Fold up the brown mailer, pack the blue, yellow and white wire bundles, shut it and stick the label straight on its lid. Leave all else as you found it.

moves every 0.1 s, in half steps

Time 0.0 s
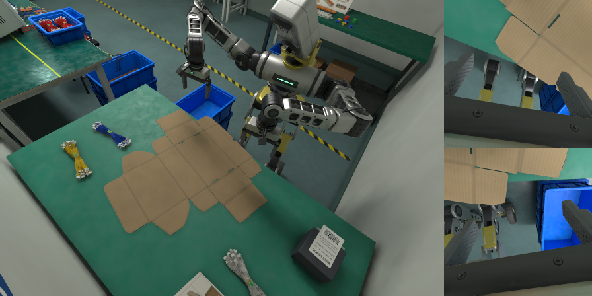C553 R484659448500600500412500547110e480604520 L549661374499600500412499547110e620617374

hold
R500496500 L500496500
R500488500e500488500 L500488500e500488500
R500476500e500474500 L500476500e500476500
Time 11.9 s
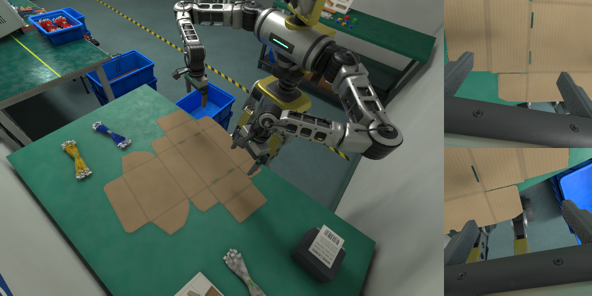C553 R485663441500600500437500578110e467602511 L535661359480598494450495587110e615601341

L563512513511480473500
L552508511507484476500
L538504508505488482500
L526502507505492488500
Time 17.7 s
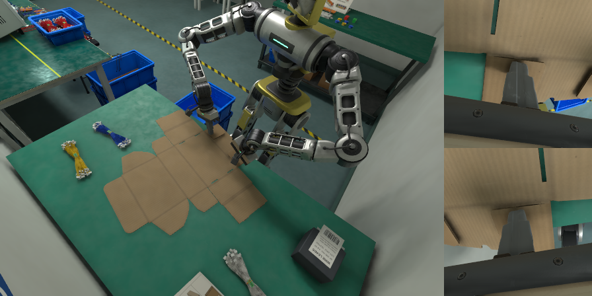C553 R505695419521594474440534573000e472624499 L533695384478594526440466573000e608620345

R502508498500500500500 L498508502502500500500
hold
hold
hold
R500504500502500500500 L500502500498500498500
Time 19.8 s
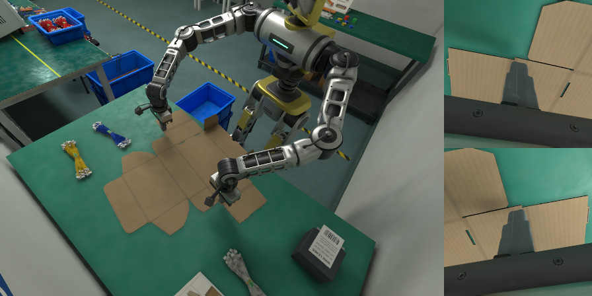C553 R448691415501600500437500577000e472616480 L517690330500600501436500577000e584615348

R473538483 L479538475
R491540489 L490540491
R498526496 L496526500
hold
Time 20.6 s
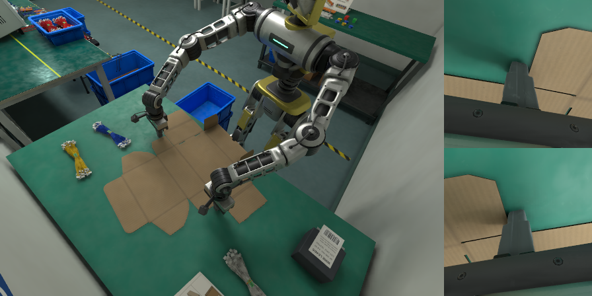C553 R445698411500600500437500577000e476620473 L514697328500600500436500577000e577619353

R513502483 L487502513
R513502485 L489500509
R513502485 L489500511
R513500483
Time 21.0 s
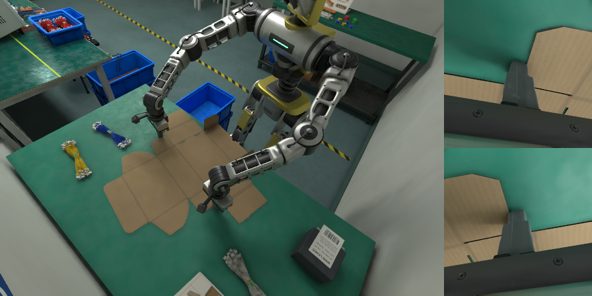C553 R446698411499600502437498578000e477620471 L513697328501600499436501577000e576619354

R513496485 L489496511502502502500
R513492485 L489490511
R513482485 L487480513
R513472485e492482502 L487474515
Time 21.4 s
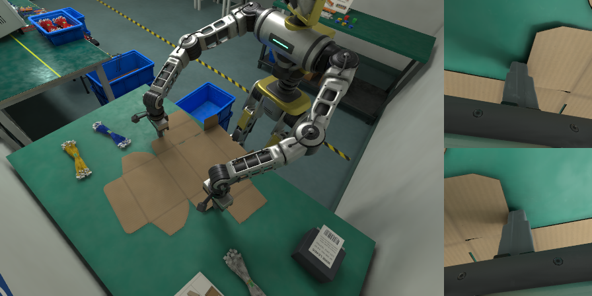C553 R446695411499600502437498578000e476619472 L513695328501600498436502577000e576618353

R515464481 L485464517
R515462483 L485462515e503474490
R506486496 L496486504e504488494
R493518510 L509518488e506508500
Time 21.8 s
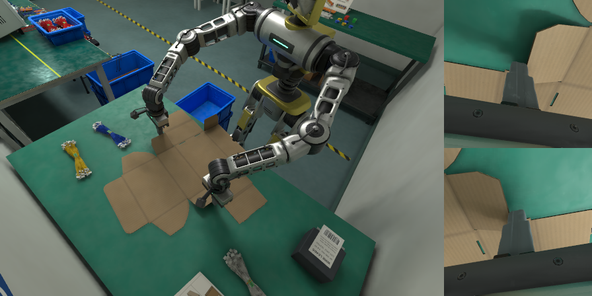C553 R446691410499600501437499577000e474615473 L513690329501600499437501578000e577614351

R489538513 L511538485
R494538508 L506540492
R504526496 L498526504
R509508488 L491508512
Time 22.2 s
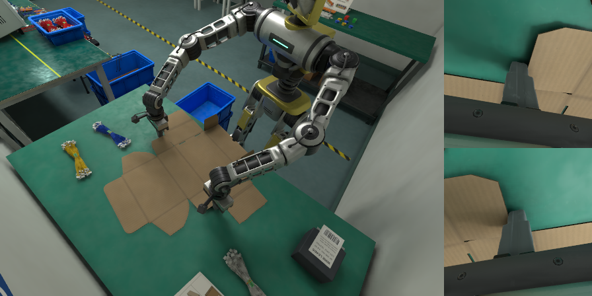C553 R446697411500600500437500577000e476619472 L513697328500600500437500577000e576618353

R509494490 L491492510
R511482489 L489482511
R513470487 L487472513
R515462483 L485462517
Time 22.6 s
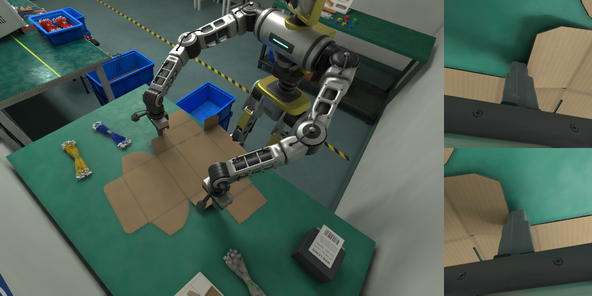C553 R447693410499600501437499578000e475617472 L512692329501600499437501577000e577616352

R519460477 L481460523
R524462471 L476462529
R528468465 L472468535
R532476460 L468476540
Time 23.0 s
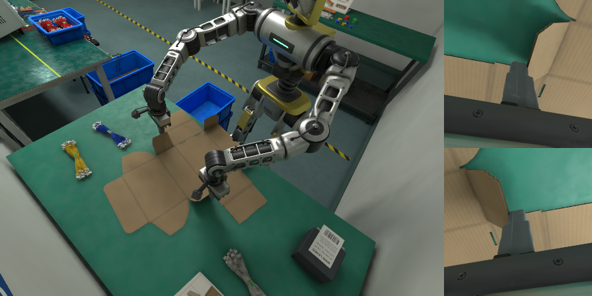C553 R451684405499600501437499578000e475613471 L508684334500600499437501577000e576613351

R539488452 L461488548
R541496450498500498500 L459496548504500502500e471496517
R541502450489500489500 L459504550511500511500e481506513
R539516452477500481500 L459516548523500519500e495520510
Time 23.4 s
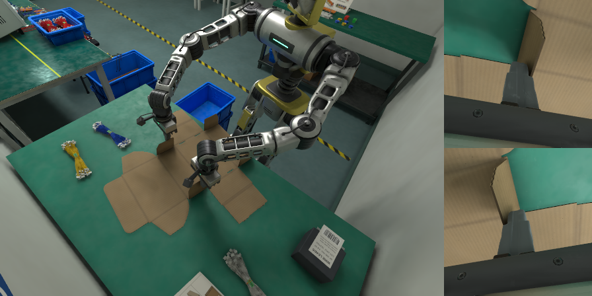C553 R460684394505600494437508577000e479614464 L499684345495600506437492577000e571613354

R534534458471500478500 L466534542529500524500e504532508
R528544467473500479500 L472544533527500521500
R519546479479500481500 L483546523521500517500
R511542487483500487500 L489542515515500513500
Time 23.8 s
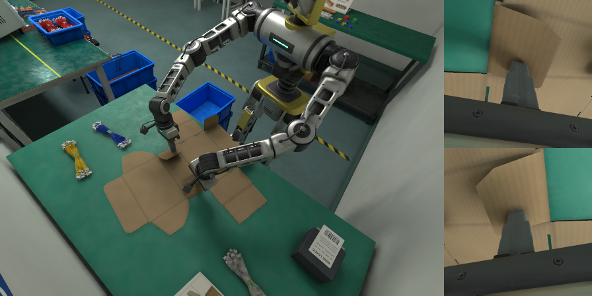C553 R465693387520595476440531574000e481621464 L494693352480595524440469574000e571620357

R504530492490500493500 L496530506508500506500
R502516496 L498516502
L498508500
L498508500500500500500
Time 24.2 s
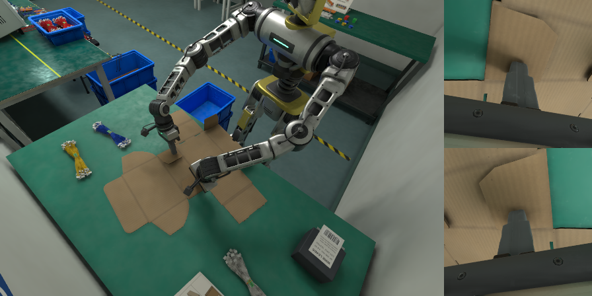C553 R466695387521594473440534573000e483624464 L493695352478594526441466573000e571623359

R502508498
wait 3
R500502498502500500500 L500502500
R496478504510500507500e488478501 L502478494492500494500
R489450511517500515500e478458505 L509448486483500485500
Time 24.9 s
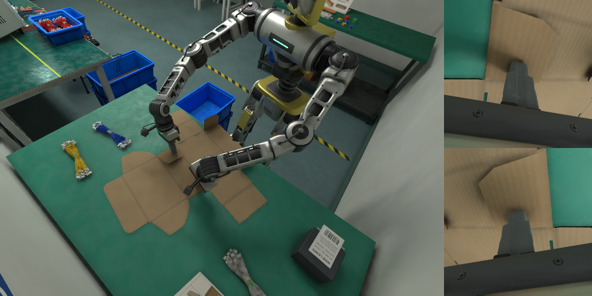C553 R465694387520595477440530574000e482622464 L494694352480595524440469574000e571622358

R474436533523500519500 L526434467475500481500
R459442552527500521500 L543444448473500479500
R447470565525502521500 L553470435475498479500
R446496571521500517500 L560494433479498483500e521476479
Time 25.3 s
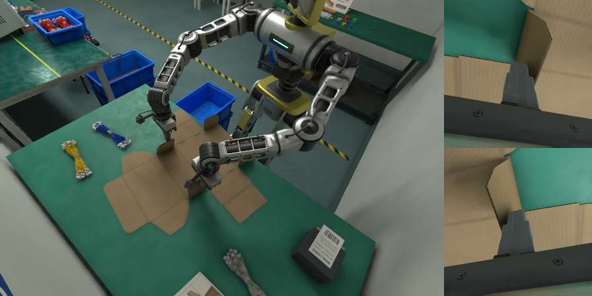C553 R457682397504600494437507578000e476613467 L502682342495600505437493577000e574613353

R462508584514500509500 L575508446489500489500
R479512593 L588512461
R487516599e469496597 L596516469
R489516600 L594516469
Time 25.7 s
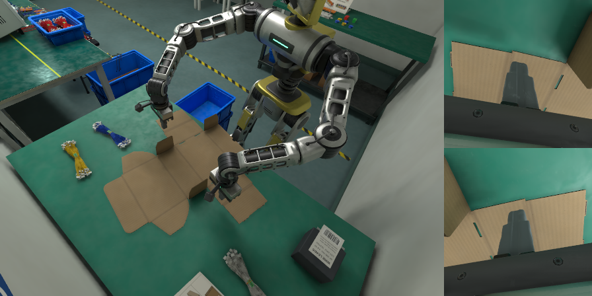C553 R451685417500600500437500578000e470612484 L521684332500600500436500577000e589611345

R489516600 L594516469
R489516598 L594516469
R489516596 L592516471
R489518590 L586518472
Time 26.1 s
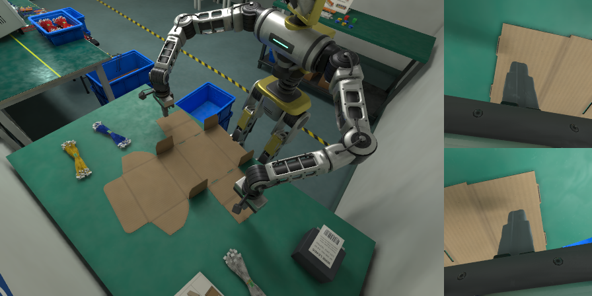C553 R448688439500600500437500578000e468612505 L541688325500600500436500577000e608611342

R492524570 L567524477
R495530550 L547530484
R499536526 L524538493
R502538508 L508538498e494508502
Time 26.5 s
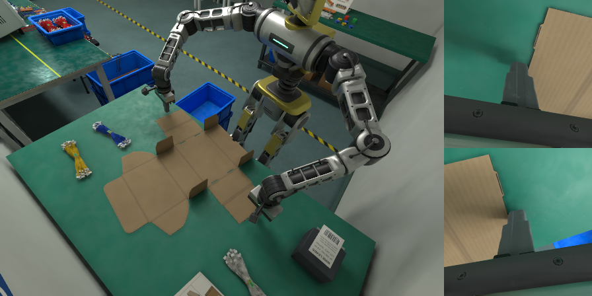C553 R447695451500600500437500578000e470613514 L552694321500600500436500577000e616612343

R500526500 L502524502
L500506500
L500502500
hold
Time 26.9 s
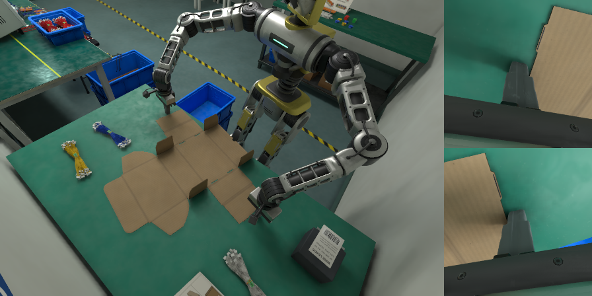C553 R447698451500600500437500578000e470615513 L553697321500600500436500577000e615613343

R500502498 L498502500
R506502492 L494502506
R511502487 L487502509
R513504483 L485502513500502500500
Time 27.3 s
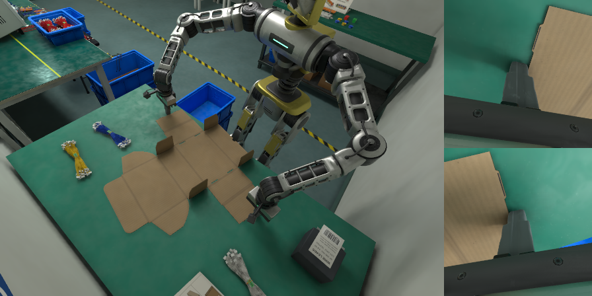C553 R448698450499600501437499578000e470615513 L551697323500600500437500577000e614613343

R513502485e497496488 L487502513
R513502485 L489502511
R513502483
hold
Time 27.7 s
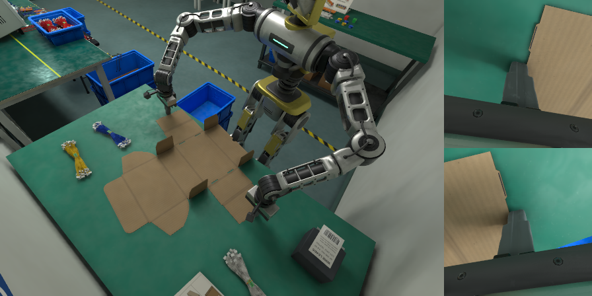C553 R448697450498600502438497578000e469614512 L551697323501600498437502577000e613613343

hold
R513498485 L489496511
R513490485 L489490511
R513472483 L487472513
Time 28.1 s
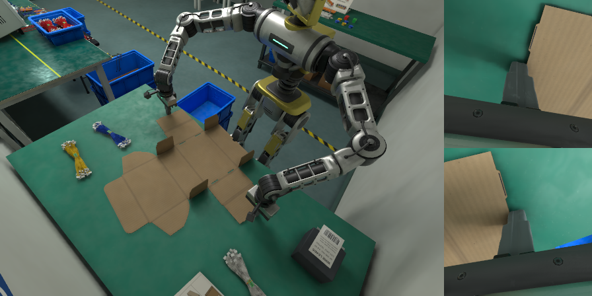C553 R449696449498600502437497578000e469614512 L552696323502600498437502577000e614613342

R515452479 L483452517
R524436469 L475438527
R524438467 L472440531
R505480490 L492482506
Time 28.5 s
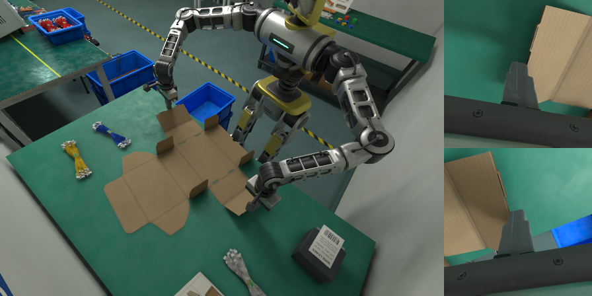C553 R451684446499600502437498578000e468610512 L549684326501600499437502578000e615608342

R481530519 L517532477
R479562525 L519562473
R491568512 L509566488e486518503
R502544496 L498544504e488514503
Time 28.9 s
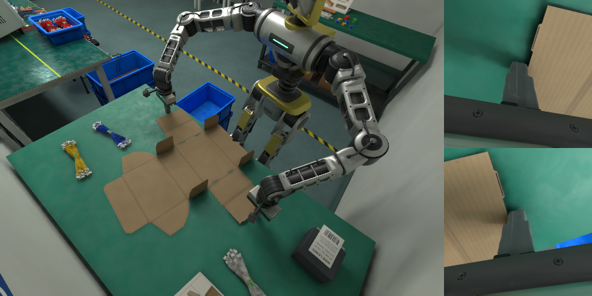C553 R448697450500600501437500578000e469614513 L552696322500600500437500578000e615612342

R509514488 L491514510e492506502
R509490488 L491492510
R511476489 L489476513
R513462483 L485462517
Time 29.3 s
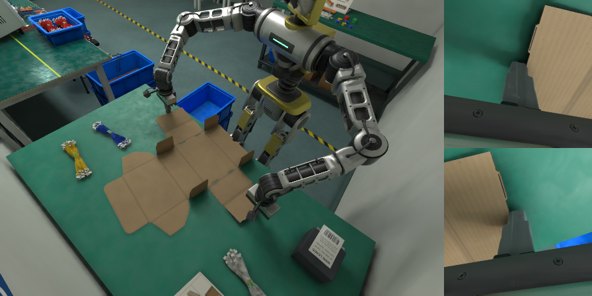C553 R449694449499600501437498578000e469614512 L551694323501600499437502577000e614612342

R517454479 L483454521
R522450471 L477452527
R528454465e493480488 L470456532
R534462458 L464462540
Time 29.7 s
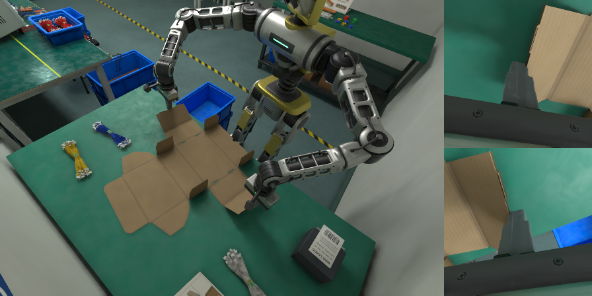C553 R453683444499600501437498578000e468609512 L548683327501600499437502578000e615608342

R539470452 L459470548
R547484442 L451484558
R549496438 L451498562e462500500
R549506438 L451506562
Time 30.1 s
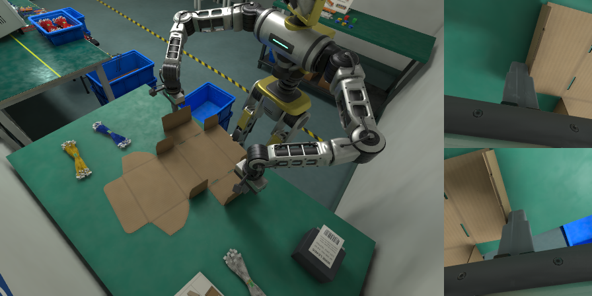C553 R463680432500600501437499578000e467609504 L537680340500600499437501578000e609608341

R547522442 L453522558
R541540450 L459540550
R532550462 L468550538
R521552475 L479552527
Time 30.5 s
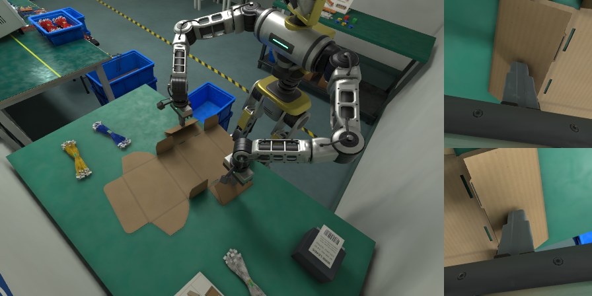C553 R471689422500600500437500578000e469615492 L529688350500600500437500578000e599612343

R513548485e509518478 L487548515
R506534492 L496534508
R502518496 L498520502
R500508498
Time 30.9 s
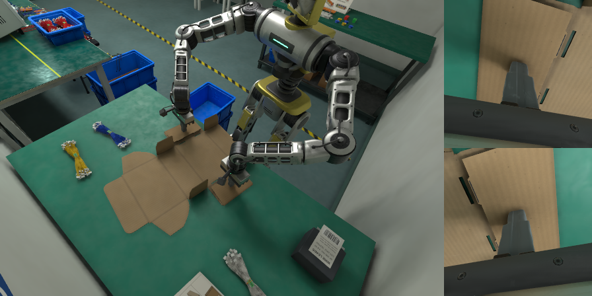C553 R472695420500600500437500578000e471618489 L528694351500600500437500578000e596616345

R500498500 L502498498
R496468506 L506468494
R487436515 L513438485
R470428536 L530428462
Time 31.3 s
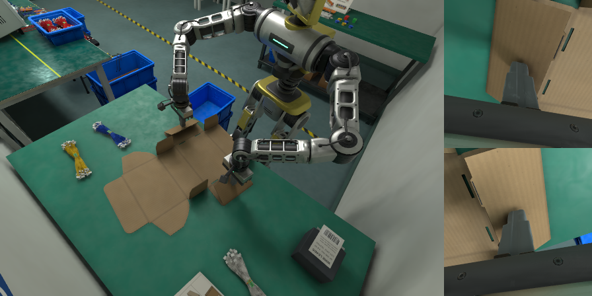C553 R470686423500600500437500578000e469615492 L530685349500600500437500578000e598613344

R451438560 L547436440e557456483
R438468575 L560466425
R436500579e498482568 L564500421
R451538562 L551538439
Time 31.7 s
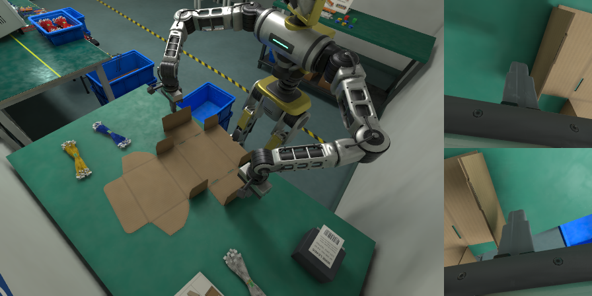C553 R457681439500600500437500578000e467609507 L543681333500600500437500578000e611607341

R468564536 L530566462
R487570515 L513572485
R500560498 L498560502
R515542483 L485540517
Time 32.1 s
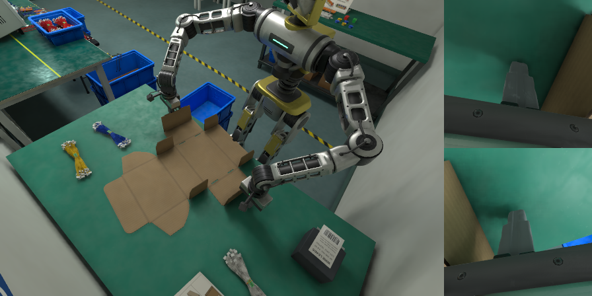C553 R455695442500600501437500578000e469614508 L545695330500600500437500578000e611612342

R524526471 L476524529
R530512464 L470512534
R528512465 L472510535
R517510481 L483510521
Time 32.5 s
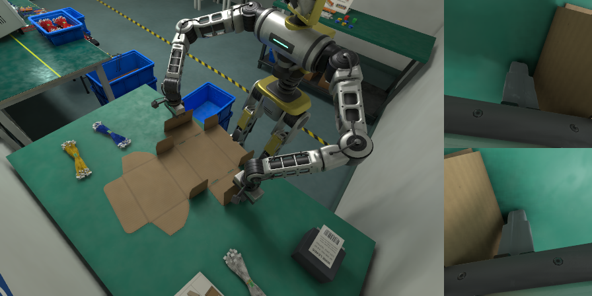C553 R461697434500600500437501578000e469617502 L539697338499600500437499578000e606615343

R504506496 L496508508
hold
hold
R502506496 L498506506
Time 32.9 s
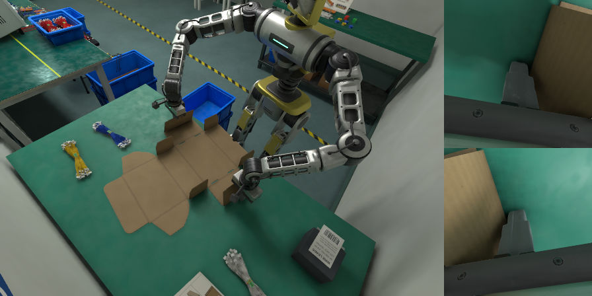C553 R461697434500600500437500578000e469617501 L539697338500600500437499578000e605615343

R507506490 L493506512
R507506488 L491506514
R507504490 L493504512
R507502490 L493502512500500500500
